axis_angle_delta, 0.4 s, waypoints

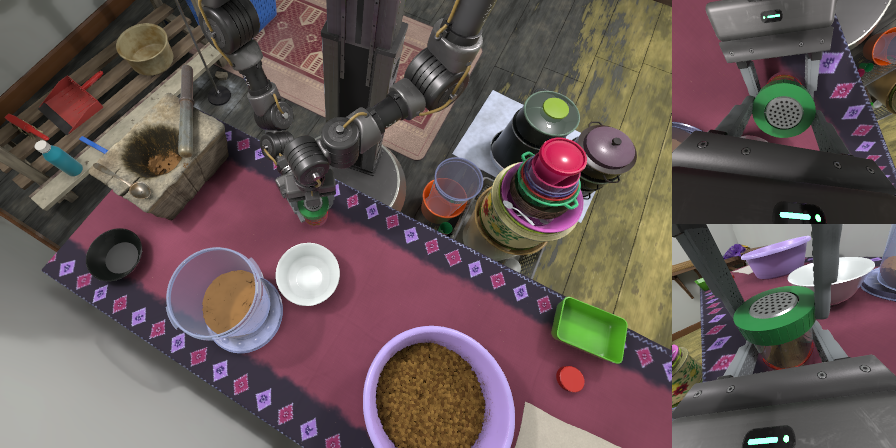R 366 43 740, 61 76 -21, 78 -62 0, 69. L 365 41 789, 0 0 -100, -53 85 0, 79. Base. Camera 684 230 1614, -33 -13 -94, -36 93 0

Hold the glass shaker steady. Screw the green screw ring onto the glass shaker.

right position: 0.0 0.1 0.0; rotation: -0.99 -0.13 0.02 0.1; gripper: 5.9
left position: 0.0 0.0 -0.7; gripper: 6.9
base: 0.0 0.0 0.0
